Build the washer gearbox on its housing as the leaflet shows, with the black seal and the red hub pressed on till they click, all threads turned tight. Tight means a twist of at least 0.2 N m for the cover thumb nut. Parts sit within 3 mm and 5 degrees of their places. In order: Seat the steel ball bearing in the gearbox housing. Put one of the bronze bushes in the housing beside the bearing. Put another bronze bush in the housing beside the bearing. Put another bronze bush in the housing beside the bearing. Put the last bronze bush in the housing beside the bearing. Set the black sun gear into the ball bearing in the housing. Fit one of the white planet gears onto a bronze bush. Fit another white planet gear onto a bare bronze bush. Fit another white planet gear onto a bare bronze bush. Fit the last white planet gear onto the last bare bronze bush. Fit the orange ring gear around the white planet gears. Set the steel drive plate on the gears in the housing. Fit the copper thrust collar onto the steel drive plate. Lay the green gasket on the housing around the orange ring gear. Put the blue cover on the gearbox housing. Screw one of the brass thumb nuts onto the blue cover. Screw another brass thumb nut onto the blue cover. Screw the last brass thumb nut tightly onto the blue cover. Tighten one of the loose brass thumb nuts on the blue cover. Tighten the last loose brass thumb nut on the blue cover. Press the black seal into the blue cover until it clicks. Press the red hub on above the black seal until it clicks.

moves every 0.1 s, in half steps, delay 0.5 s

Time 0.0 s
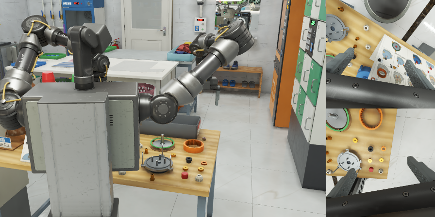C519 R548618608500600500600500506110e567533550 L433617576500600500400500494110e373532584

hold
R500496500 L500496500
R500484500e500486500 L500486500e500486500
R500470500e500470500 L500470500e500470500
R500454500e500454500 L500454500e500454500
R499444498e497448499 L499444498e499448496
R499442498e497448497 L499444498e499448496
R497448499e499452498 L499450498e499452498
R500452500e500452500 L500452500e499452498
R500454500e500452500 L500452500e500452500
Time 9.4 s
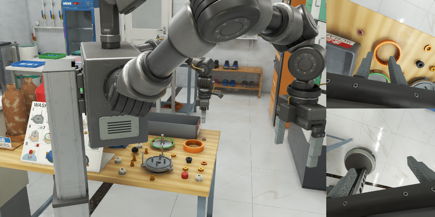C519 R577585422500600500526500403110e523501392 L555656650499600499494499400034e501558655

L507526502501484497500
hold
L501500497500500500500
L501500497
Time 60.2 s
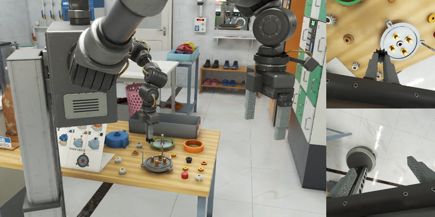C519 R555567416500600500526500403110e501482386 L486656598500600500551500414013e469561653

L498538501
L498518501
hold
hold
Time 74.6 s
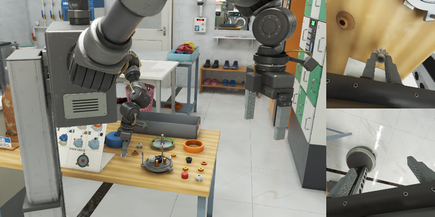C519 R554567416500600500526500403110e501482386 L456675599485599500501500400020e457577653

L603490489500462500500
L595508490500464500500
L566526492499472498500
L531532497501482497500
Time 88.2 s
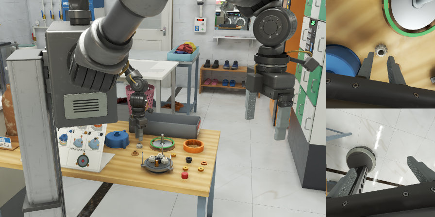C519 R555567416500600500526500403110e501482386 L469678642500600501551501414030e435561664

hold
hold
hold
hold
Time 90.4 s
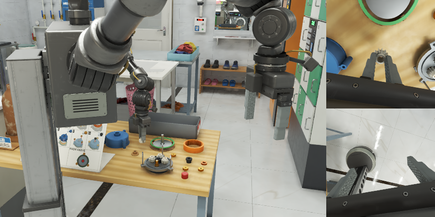C519 R554567416500600500526500403110e501482386 L475670626500600500549500413020e442561663

L544498389500498500500
L542506395
L534516415
L521524447e545522449
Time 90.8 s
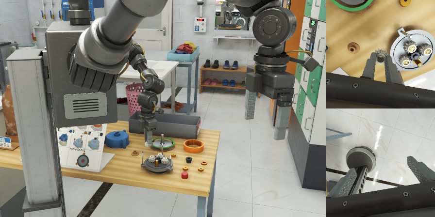C519 R555567416500600500526500403110e501482386 L483666605500600500549500413020e461564656

L510524475
hold
hold
hold
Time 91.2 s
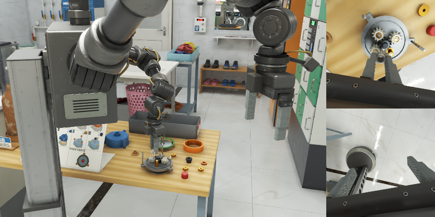C519 R555567416500600500526500403110e501482386 L492666585500600500550500413020e481570641

hold
L500500500
L500504500500498500500
L501508502
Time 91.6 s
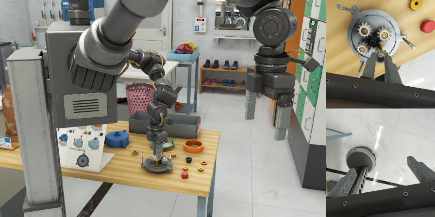C519 R555567416500600500526500403110e501482386 L494670580500600500550500414020e487573634

L499510503
L499512503
L500512500
L500512500
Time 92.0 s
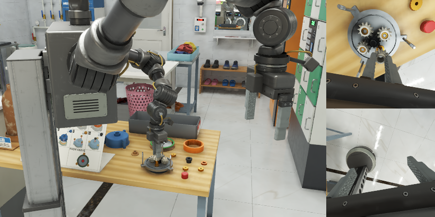C519 R555567416500600500526500403110e501482386 L494670580500600500550500414020e487573634

L500512500
L500514500
L500514500
L500512500
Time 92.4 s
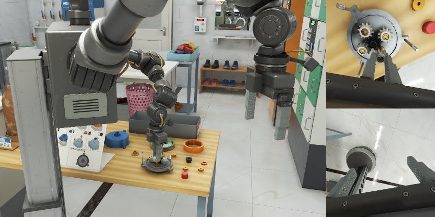C519 R555567416500600500526500403110e501482386 L493672580500600500551500414020e486575634

L500512500
L500512500
L500510500
hold
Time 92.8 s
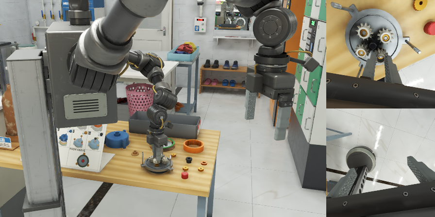C519 R555567416500600500526500403110e501482386 L494675580500600500551500414020e486576634

hold
L500502500500500500510
hold
hold
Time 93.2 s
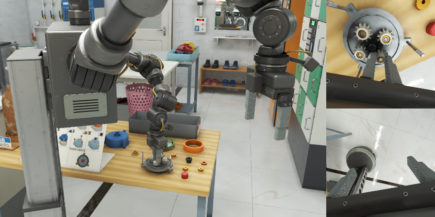C519 R555567416500600500526500403110e501482386 L494677580500600500551500414020e485578633

hold
hold
hold
L501478502
L510458509500502500500
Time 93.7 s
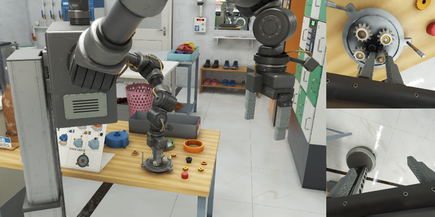C519 R555567416500600500526500403110e501482386 L494677580500600500551500414029e485578633

L535450532500506500500
L560460557500510500500
L579476575500512500500
L586492581500512500500
L586504581500512500500e500472511
L587510578500512500500
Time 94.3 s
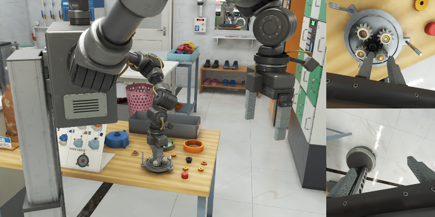C519 R555567416500600500526500403110e501482386 L494674580500600500551500414030e485576634

L587514578500512500500
L587516578500512500500
L585516579500512500500
L583518580502512499500
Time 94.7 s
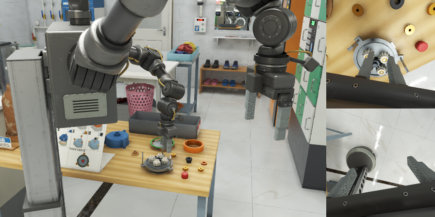C519 R555567416500600500526500403110e501482386 L507669593500600500544500410030e484568639

L582518576501512497500
L575518570501510497500
L559516555499508498500
L539512536502506499500
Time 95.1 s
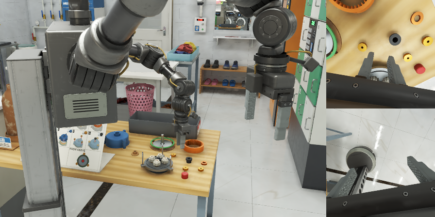C519 R555567416500600500526500403110e501482386 L524671608499600500537500407030e486565638

L520508518
hold
L501500502
hold
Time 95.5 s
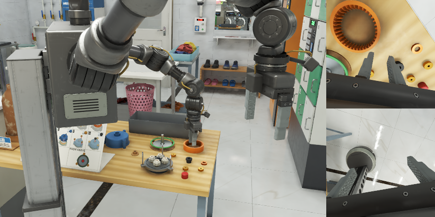C519 R555567416500600500526500403110e501482386 L540675622500600500530500405030e492567631

hold
hold
L496522500500510500500
L491542499500520500500
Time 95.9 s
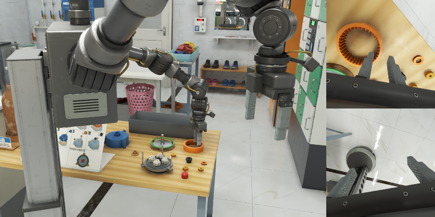C519 R555567416500600500526500403110e501482386 L545676627500600500527500404030e496569625

L491548499500518500500
L496536500
L498520501
hold
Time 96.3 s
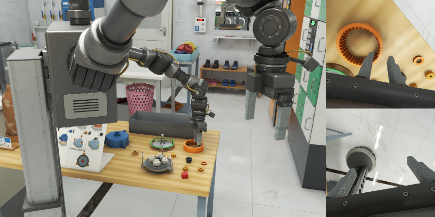C519 R555567416500600500526500403110e501482386 L545676627500600500527500404030e496569626

L502500499
hold
hold
L500500500498500501470
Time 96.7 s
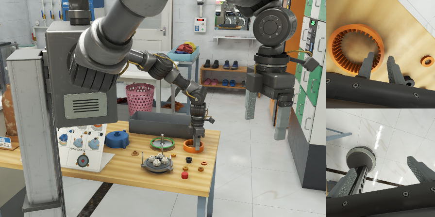C519 R555567416500600500526500403110e501482386 L544684627500600500518500402030e496575622

hold
L500500500500500500500
hold
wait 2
L497488499
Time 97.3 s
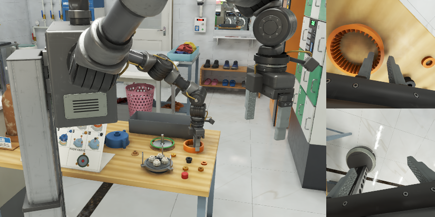C519 R555567416500600500526500403110e501482386 L544685627500600500518500402030e496576621

L496470495500498500500
L485446482500494500500
L468428465500490500500
L454420447500488500500e473436564
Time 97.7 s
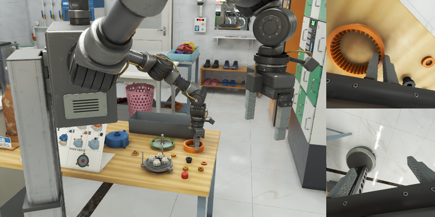C519 R555567416500600500526500403110e501482386 L544685627500600500518500402011e496576621

L446422437500488500500
L442430430498488501500
L438436427499486503500
L438440427499486503500
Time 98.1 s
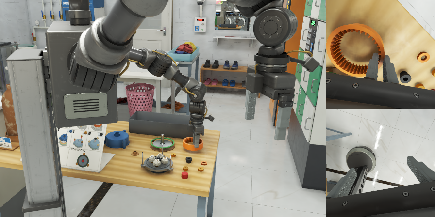C519 R555567416500600500526500403110e501482386 L542678625500600500520500402011e495571626

L438442425501488502500
L435446424500488500500
L434450420500488500500e506480500
L430460417499486503500e517488487
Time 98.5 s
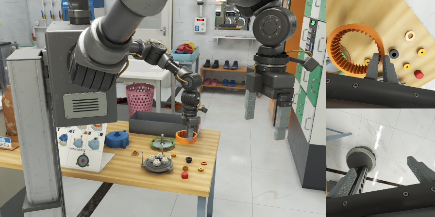C519 R555567416500600500526500403110e502482386 L532664613501600500528500404011e489561637

L430474417499488503500e526500473
L431502419499488503500e529522463
L438534425500488500500e529540459
L450564442501488502500
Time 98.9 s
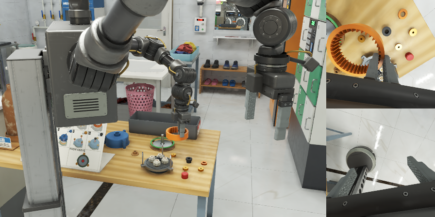C519 R555567416500600500526500403110e502482386 L520653599501600500536500407011e487556641

L469584463501488502500
L484584480500490500500
L493566494500494500500
L497538499500496500500
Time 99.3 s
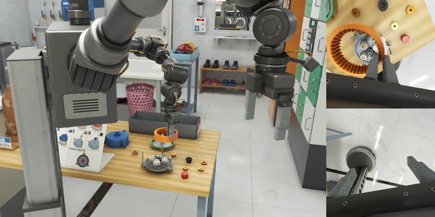C519 R555567416500600500526500403110e501482386 L507650583500600500544500410011e490556637

L498516501500498500500
hold
hold
hold
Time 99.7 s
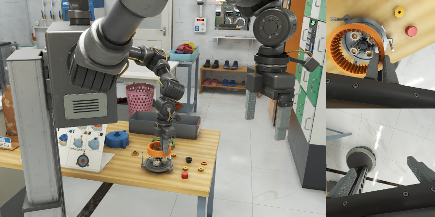C519 R555567416500600500526500403110e501482386 L502665576500600500550500414011e493568631

hold
L501502502
L501506502500498500500
L498510501
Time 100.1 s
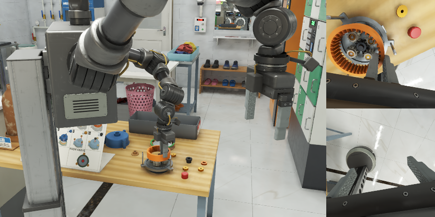C519 R555567416500600500526500403110e501482386 L501669576500600500551500414011e491572630

L498512501
L498512501
L500512500
L500512500
L500512500
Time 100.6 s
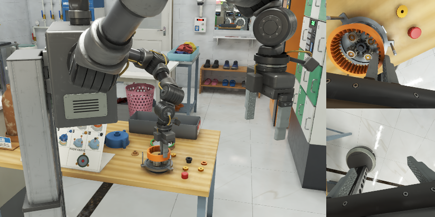C519 R555567416500600500526500403110e501482386 L502669577500600500552500414011e491572630

L500512500
L500512500
L500512500
L500512500
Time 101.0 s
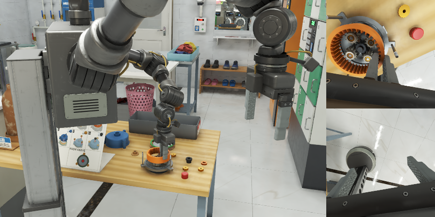C519 R555567416500600500526500403110e501482386 L501672577500600500552500415011e491574630

L500512500
L500512500
L500510500
hold
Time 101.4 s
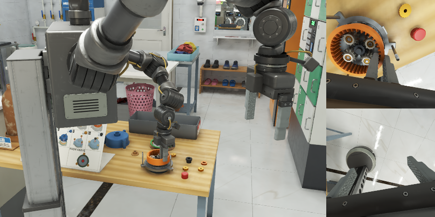C519 R555567416500600500526500403110e501482386 L501674577500600500552500415011e490576630

hold
hold
L498500501500500500510
L498500501500500500508
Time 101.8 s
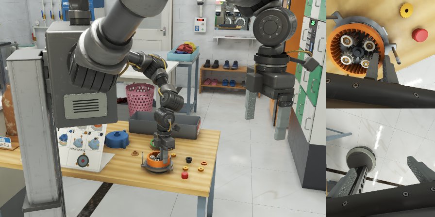C519 R555567416500600500526500403110e501482386 L502677577500600500552500415011e490577629

hold
L500500500
hold
hold
hold
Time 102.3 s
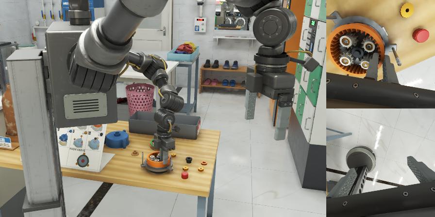C519 R555567416500600500526500403110e501482386 L502677577500600500552500415011e490578629

hold
L501480502
L500456506
L500434530
L498428556
L497438582e458436571
L495454600e443442575
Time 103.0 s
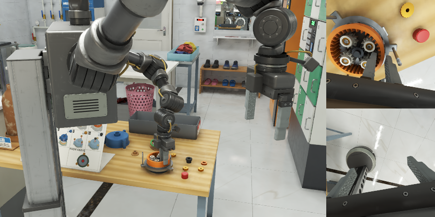C519 R555567416500600500526500403110e501482386 L501677577500600500552500415019e490578629

L496470608e431454573
L495478611e425464567
L497484610e426468558
L497490610500502500500e427470551
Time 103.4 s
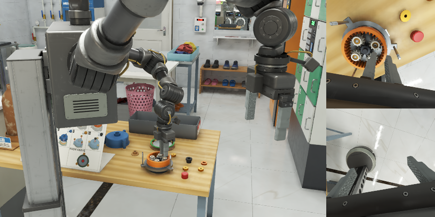C519 R555567416500600500526500403110e501482386 L502667581500600500552500415019e488570634

L497496612e431474543
L497498612
L495504613
L497510610
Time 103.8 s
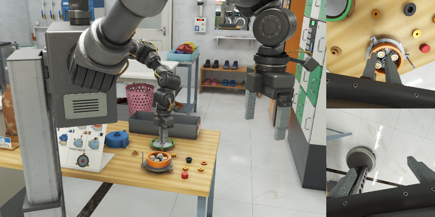C519 R555567416500600500526500403110e501482386 L501660601500600500552500415019e476561648

L496522604
L498532592
L499536565
L500534534
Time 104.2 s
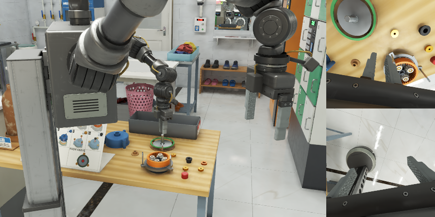C519 R555567416500600500526500403110e501482386 L500659623500600500551500414019e463556657

L500520511
hold
L499500498
hold
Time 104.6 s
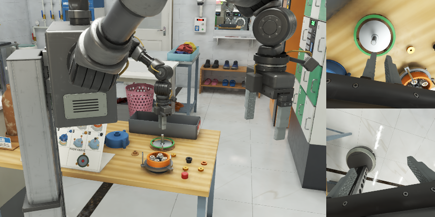C519 R555567416500600500526500403110e501482386 L500662643500600499551500414019e455556660

hold
L502518499500500500511
L502536499
L502552499
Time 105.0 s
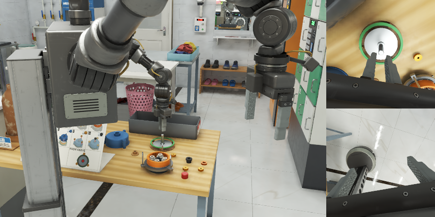C519 R555567416500600500526500403110e501482386 L500667647500600500551500414019e455558660

L500554500e518524487
L500544500e515522488
L500530500e510514492
hold
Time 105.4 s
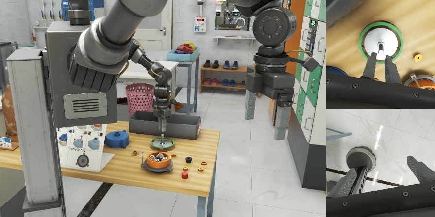C519 R555567416500600500526500403110e501482386 L500668647500600500551500414019e455558660

hold
L500500500
hold
hold
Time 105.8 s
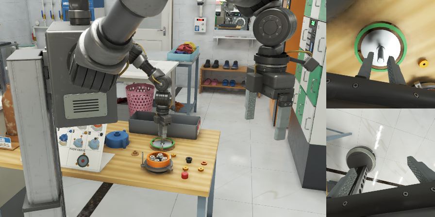C519 R555567416500600500526500403110e501482386 L500677647500600500551500414030e458563657

L502500499500500500470
hold
hold
hold
hold
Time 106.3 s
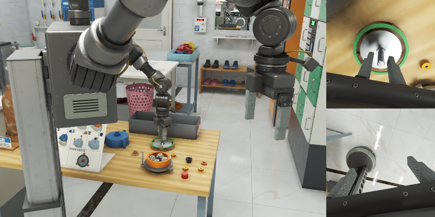C519 R555567416500600500526500403110e501482386 L500679647500600500551500414030e459565657

hold
L498486501
L498464501
L499434492
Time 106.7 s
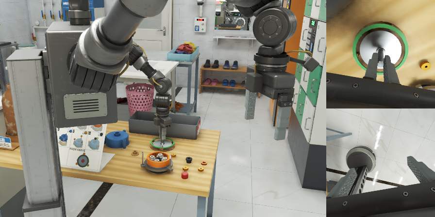C519 R555567416500600500526500403110e501482386 L500679647500600500551500414013e459565657

L498404477
L498394454
L495402429
L493422407500500500500
L493434396
L492444388e544480486
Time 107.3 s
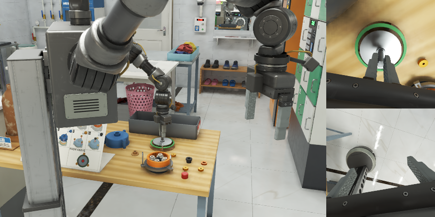C519 R555567417500600500526500403110e501482386 L500674647500600500551500414013e457561658

L492452383e560482477
L491462379
L491472379
L491492379
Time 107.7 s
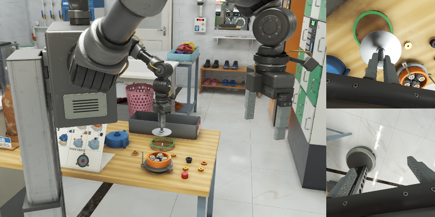C519 R555567416500600500526500403110e501482386 L499656635500600500552500414013e455553661

L491518384
L492552405
L494580434e548568446
L497584463e521564464
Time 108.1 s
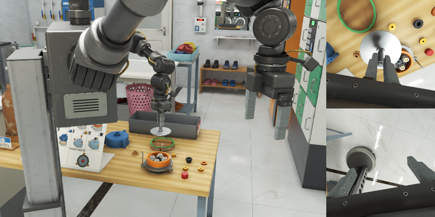C519 R555567416500600500526500403110e501482386 L497646613500600500552500414013e465550657

L497566486e504546482
L499540496
L498518501
hold
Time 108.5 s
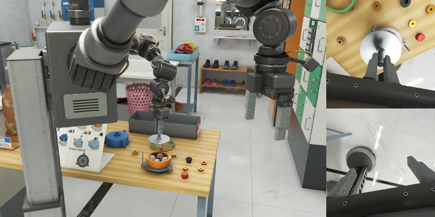C519 R555567416500600500526500403110e501482386 L496649592500600500551500414013e481556645

hold
hold
hold
L501502502
